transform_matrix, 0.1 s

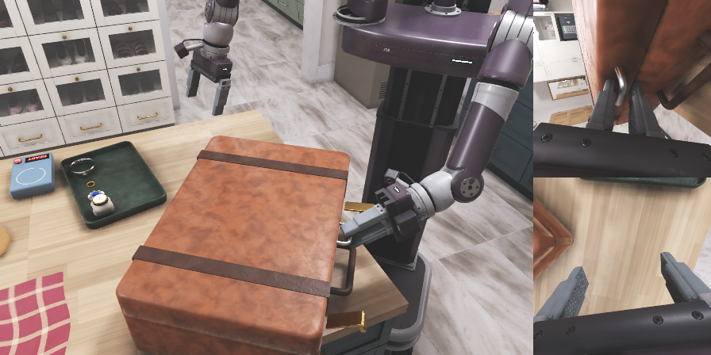R 319 -503 1076, 17 -20 -96, -37 -92 13, 94. L 578 -50 1018, 59 -73 -35, -6 40 -92, 21. Camera 1151 24 1595, -72 -31 -62, -39 92 0
right matrix: 0.914 -0.368 0.173 0.319 -0.332 -0.921 -0.203 -0.503 0.234 0.128 -0.964 1.076; gripper: 0.094
left matrix: -0.805 -0.061 0.590 0.578 -0.562 0.398 -0.725 -0.050 -0.191 -0.915 -0.355 1.018; gripper: 0.021

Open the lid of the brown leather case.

right matrix: 0.914 -0.369 0.172 0.319 -0.334 -0.921 -0.202 -0.503 0.232 0.127 -0.964 1.076
left matrix: -0.806 -0.064 0.588 0.579 -0.560 0.406 -0.722 -0.050 -0.192 -0.911 -0.364 1.017; gripper: 0.000
